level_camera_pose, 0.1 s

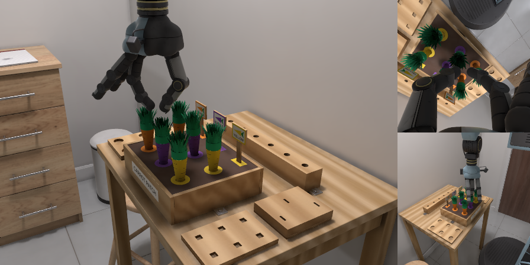R -89 267 742, -1 100 0, -94 -1 34, 12, tips 0 -18 176, 30 124 157, 0 17 178, -30 124 158. Camera 472, 0 42 91, 100 0 0
R478567436499600500406499534012t500500500i500500500m500500500r500500500

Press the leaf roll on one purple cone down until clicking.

R480568432500600500406500534013t500499500i500501500m500501500r500501499
